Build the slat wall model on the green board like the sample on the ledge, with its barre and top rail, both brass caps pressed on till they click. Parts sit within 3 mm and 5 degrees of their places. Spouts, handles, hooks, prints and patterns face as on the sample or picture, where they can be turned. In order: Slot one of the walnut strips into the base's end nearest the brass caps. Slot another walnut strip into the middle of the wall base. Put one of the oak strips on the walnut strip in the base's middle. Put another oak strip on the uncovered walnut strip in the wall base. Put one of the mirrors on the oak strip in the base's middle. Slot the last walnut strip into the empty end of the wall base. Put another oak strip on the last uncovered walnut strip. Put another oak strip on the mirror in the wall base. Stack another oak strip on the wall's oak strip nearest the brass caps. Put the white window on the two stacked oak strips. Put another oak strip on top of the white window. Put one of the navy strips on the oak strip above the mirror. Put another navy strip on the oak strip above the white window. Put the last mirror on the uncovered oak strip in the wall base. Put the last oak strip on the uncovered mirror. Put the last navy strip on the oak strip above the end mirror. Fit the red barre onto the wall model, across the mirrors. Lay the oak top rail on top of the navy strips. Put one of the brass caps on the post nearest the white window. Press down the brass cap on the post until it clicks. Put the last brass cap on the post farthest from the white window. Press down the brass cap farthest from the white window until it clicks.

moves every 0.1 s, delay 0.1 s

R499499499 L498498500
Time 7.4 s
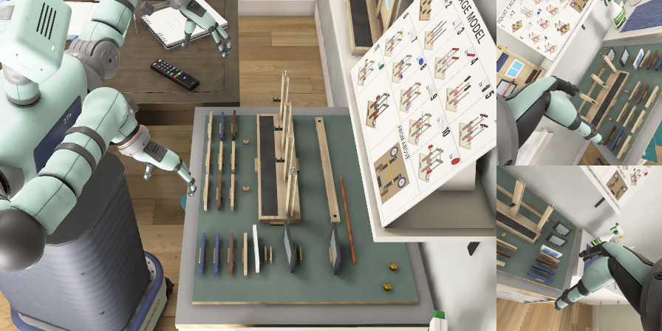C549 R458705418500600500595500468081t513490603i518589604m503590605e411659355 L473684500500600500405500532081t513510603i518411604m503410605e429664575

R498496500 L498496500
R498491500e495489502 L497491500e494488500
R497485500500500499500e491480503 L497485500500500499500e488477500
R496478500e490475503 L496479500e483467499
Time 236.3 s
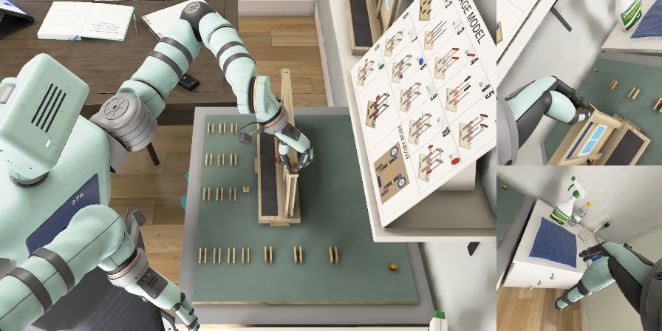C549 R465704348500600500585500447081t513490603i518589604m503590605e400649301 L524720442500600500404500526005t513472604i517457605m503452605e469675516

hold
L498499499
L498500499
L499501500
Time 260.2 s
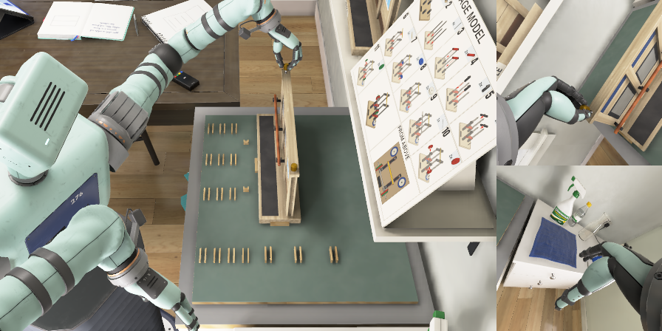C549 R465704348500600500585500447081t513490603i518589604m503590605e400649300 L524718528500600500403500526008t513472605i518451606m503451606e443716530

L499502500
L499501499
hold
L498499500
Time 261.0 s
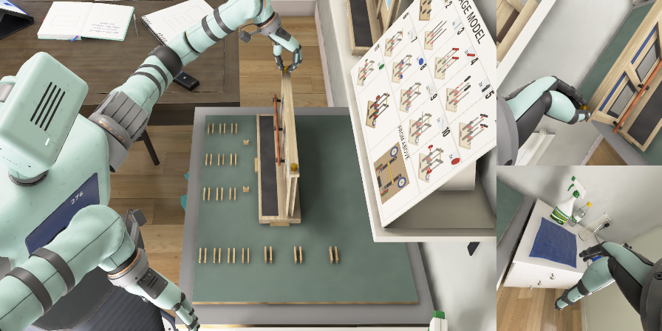C549 R465704348500600500585500447081t513490603i518589604m503590605e400649300 L524720528500600500403500526008t513472605i518451606m503451605e442717530

L499500500
L499501500
hold
hold
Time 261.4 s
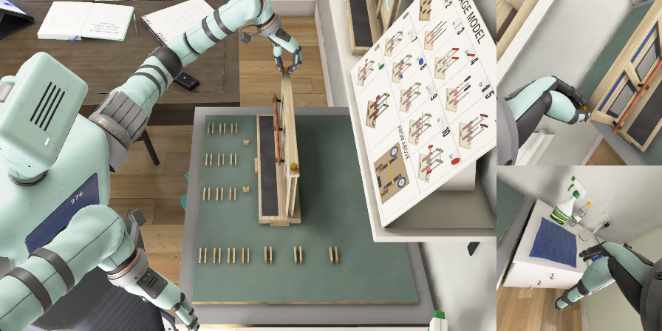C549 R465704348500600500585500447081t513490603i518589604m503590605e400649300 L524720528500600500403500526008t513472605i518451605m503452605e442718530

L499500500t501492498i499504499m500502500
Lt500497500i500501500m500501500
Lt500501500i500499500m500499500
Lt500501500i500499500
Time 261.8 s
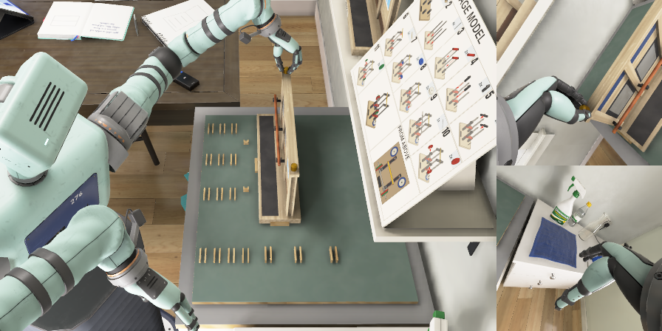C549 R465704348500600500585500447081t513490603i518589604m503590605e400649300 L524721528500600500403500526010t513473605i518450606m503451606e442718530

L498498500t500502500i500498500m500498500
L498495500t500502500i500497500m500497500
L498488500t500505500i500495500m500494500
L497483500t500503499
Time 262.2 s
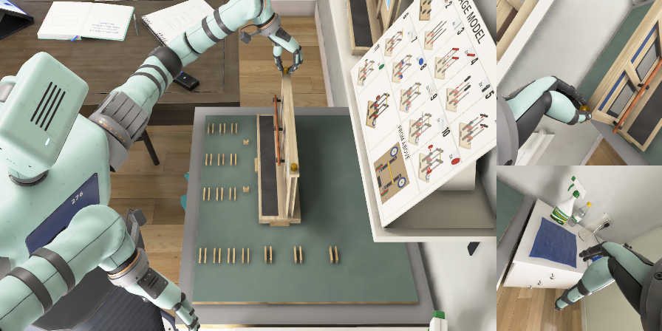C549 R465704348500600500585500447081t513490603i518589604m503590605e400649300 L524719528500600500403500526016t512476605i518447606m503448606e443717530

L497487499
hold
hold
hold
L499499500t500497500i500504499m500504499
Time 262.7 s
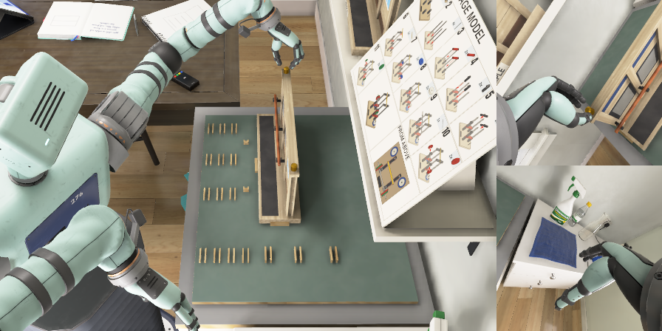C549 R465704348500600500585500447081t513490603i518589604m503590605e400649300 L523716528500600500403500526020t513477604i518445606m503444606e443714531

Lt500495500i500507499m500506499
Li500506500m500506500
L498499500t500496500i500504500m500505500
L499500500t500496500i500504500m500505500
Lt500496500i500505500m500505500
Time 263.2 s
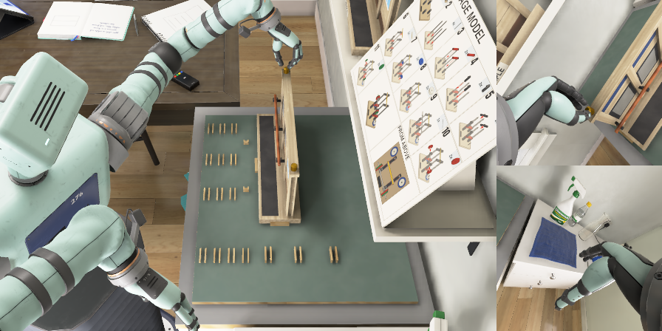C549 R465704348500600500585500447081t513490603i518589604m503590605e400649300 L523716528500600500403500526010t513473604i518451605m503450605e443715531

L498500499t500496500i500505500m500505500
L498500499t500496500i500505500m500505500
L499501500t500496500
L499502500t500496500
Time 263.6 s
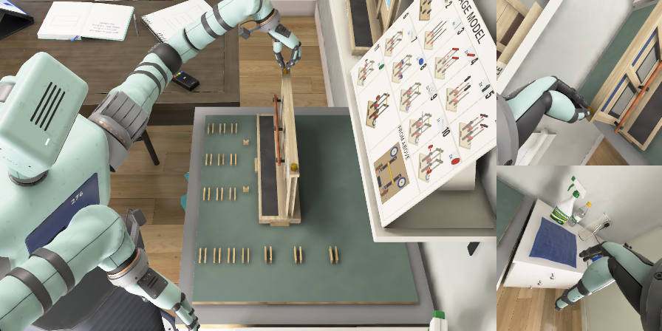C549 R465704348500600500585500447081t513490603i518589604m503590605e400649300 L523717528500600500403500526000t513468604i518456606m503457605e443715530

L498503500i500502499
L499505500t501489496i499509497m501503499
L499507500t502481491i498515493m501507497
L499509500t501487494i498511495m501504498
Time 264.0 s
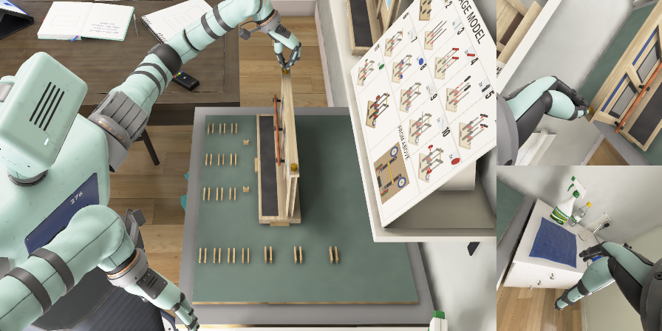C549 R465704348500600500585500447081t513490603i518589604m503590605e400649300 L524718528501600500403501526000t513465604i518458606m504459604e443716530

L499510500t500494497i499508497m500503499
L499512501t500494498i499507498m500502500
hold
L499513501
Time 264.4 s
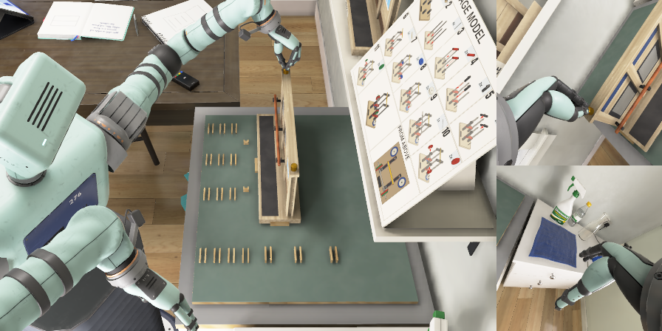C549 R464704347500600500585500447081t513490603i518589604m503590605e400649300 L524718528502600501403501526000t513465604i518458605m503460604e443716530

hold
hold
L498505500t501496499i500504499m500500501e500505499
L498498499t500502500i500496500m500493501
L498494499t500510500i501488500m500487501
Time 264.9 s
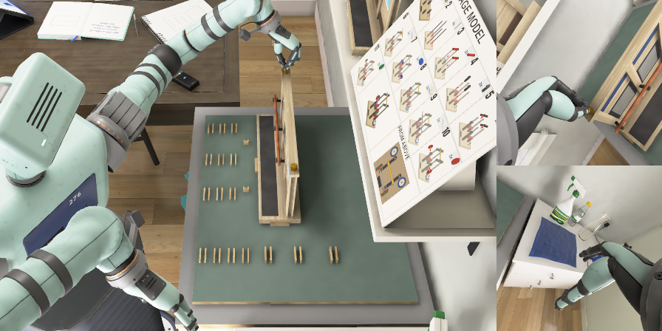C549 R465704348500600500585501447081t513490603i518589604m503590605e400650300 L524718528501600501403500526000t513466604i518458605m503460604e443716530

L497492499499500500500t500512500i500486500m499483502
L496494499i500488500m500489500
L497498499
L499503500
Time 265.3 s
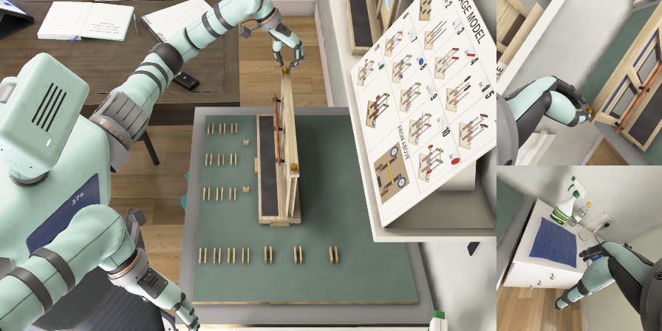C549 R465704348500600500585500447081t513490603i518589604m503590605e400649300 L523716528500600500403500526019t512476604i518445605m503444605e443715530

L500506500m500499500
L499507500
L498505500
L498503499
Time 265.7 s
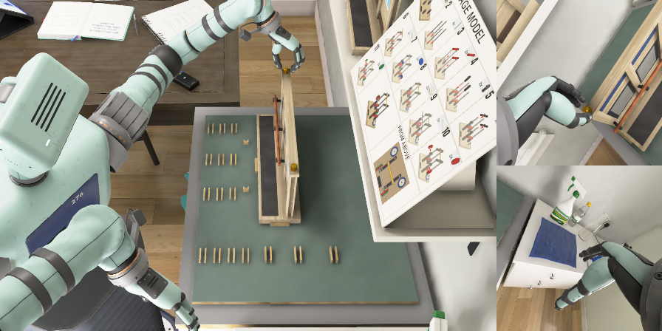C549 R465704348500600500585500447081t513490603i518589604m503590605e400649300 L524720528500600500403500526022t513478604i518444605m503443605e442717530

L498501499
hold
L499499500
hold
hold
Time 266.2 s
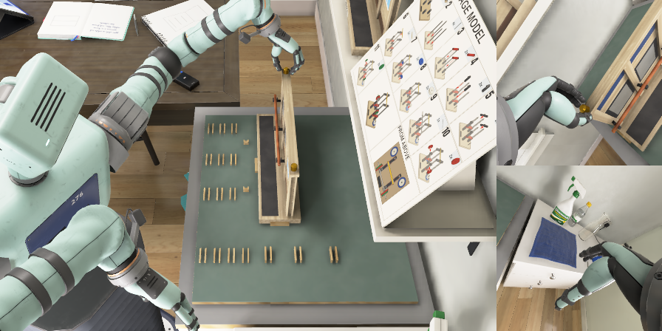C549 R465704348500600500585500447081t513490603i518589604m503590605e400649300 L524721528500600500403500526022t513478604i518444605m503443605e442718530

Lt500498500i500503500m500502500
Lt500496500i500505500m500504500
hold
Lt500497500i500505500m500504500
Lt500497500i500505500m500504500
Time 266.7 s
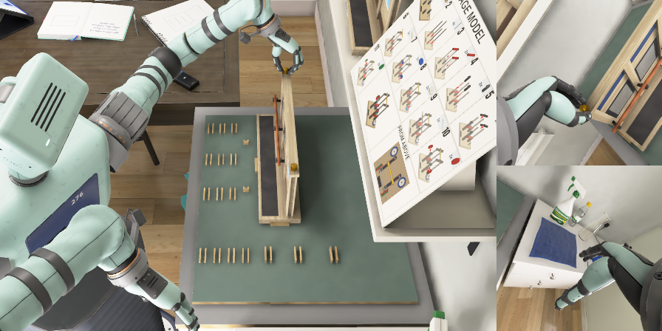C549 R465704348500600500585500447081t513490603i518589604m503590605e400649300 L524721528500600500403500526014t513474604i518448605m503447605e442718530

Li500505500m500504500
Lt500499500i500500499m500504500
Lt500502500i500499499m500505500
Lt500499500i499503499m501500500
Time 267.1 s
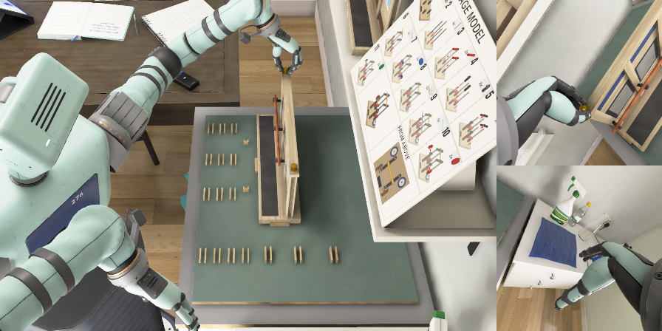C549 R465704348500600500585500447081t513490603i518589604m503590605e400649300 L524721528500600500403500526011t513474604i518450605m503451605e442718530

Lm500499500
hold
L498497499t500499500
L498496500
L498495500
L498494500
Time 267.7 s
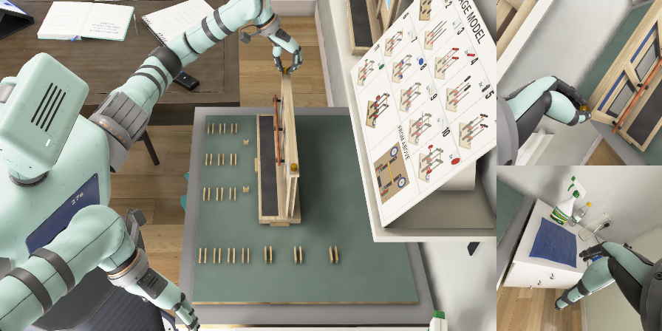C549 R465704348500600500585500447081t513490603i518589604m503590605e400649300 L524720528500600500403500526011t513474605i517450606m503450605e442717530

L498493500
L498491500
L499489500
L499489499t500499500i500502500m500501500
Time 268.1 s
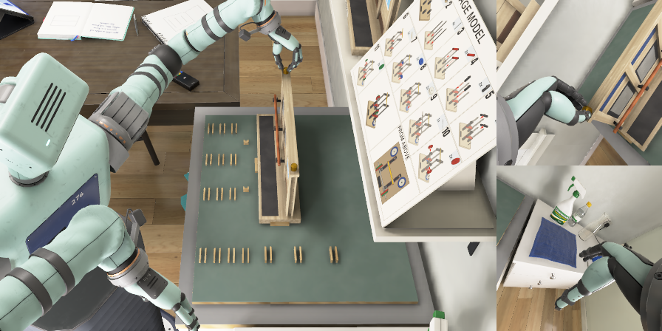C549 R465704348500600500585500447081t513490603i518589604m503590605e400649300 L523718528500600500403500526010t513473604i517453605m503450605e443715530

L499492499
Lt500498500m500503500
Lt500495500i500505500m500506500
Lt500495500
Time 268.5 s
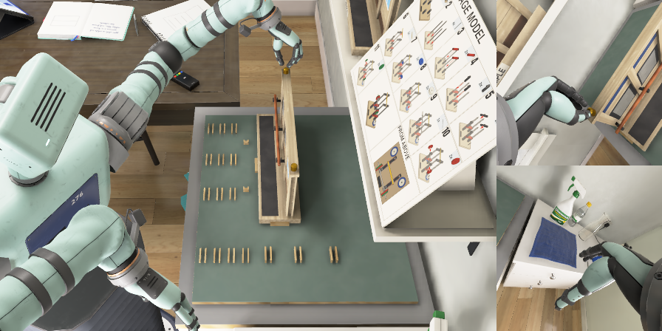C549 R465704348500600500585500447081t513490603i518589604m503590605e400649300 L524716528500600500403500526007t513472604i517454605m503452606e443714531

L497497500t500502500i500498500m500496499
L494490500t500509500i500487500m500488500
L491482500t500515500i500482501m500482500
L487476499t500513500i500483500
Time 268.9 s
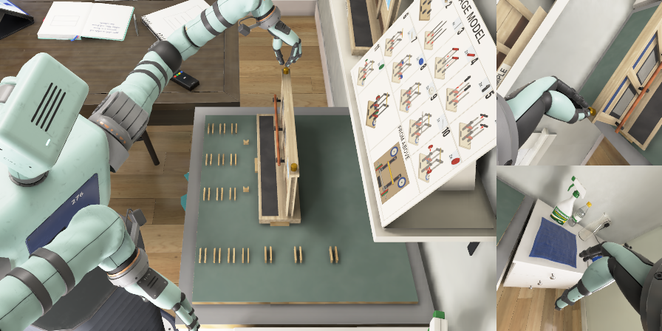C549 R465704348500600500585500447081t513490603i518589604m503590605e400649300 L522713528500600500403500526013t513474605i517450606m503448605e442712531

L485472499e496486502
L484470499e499485502
L486473499e497484502
L491482500
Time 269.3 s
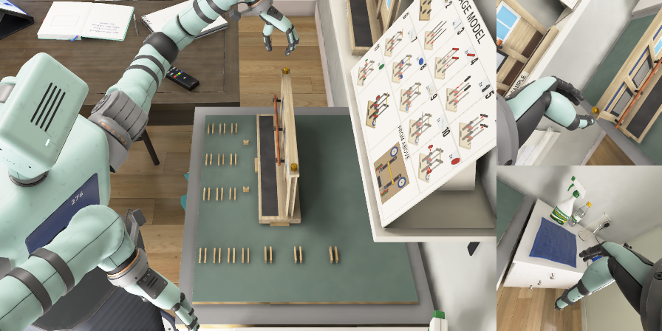C549 R465704348500600500585500447081t513490603i518589604m503590605e400649300 L516701528500600500403500526035t513484605i517437606m503437605e440705532

L495491500
hold
hold
hold
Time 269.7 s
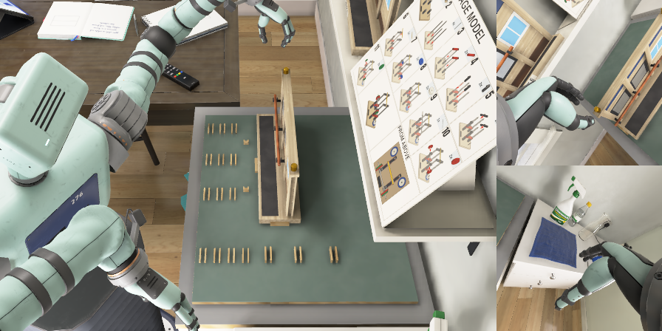C549 R465704348500600500585500447081t513490603i518589604m503590605e400649300 L515698528500600500403500526035t513485605i517437606m503437605e440703533

hold
hold
hold
hold
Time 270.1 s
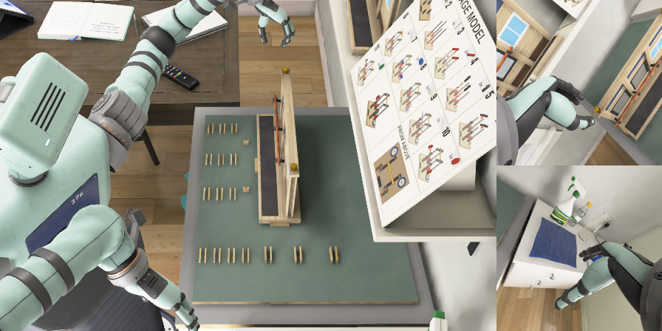C549 R465704348500600500585500447081t513490603i518589604m503590605e400649300 L515698528500600500403500526035t513485605i517437606m503437605e440703533

hold
hold
hold
hold
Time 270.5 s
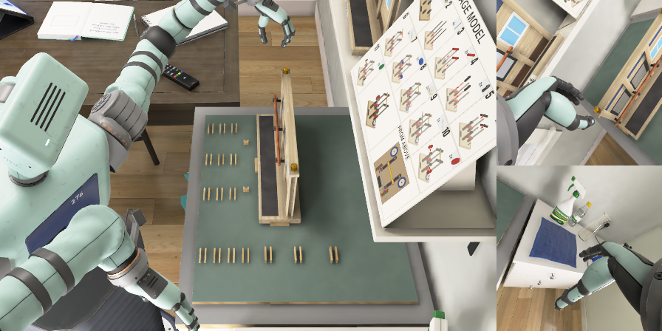C549 R465704348500600500585500447081t513490603i518589604m503590605e400649300 L515698528500600500403500526035t513485605i517437605m503437605e440703533

done
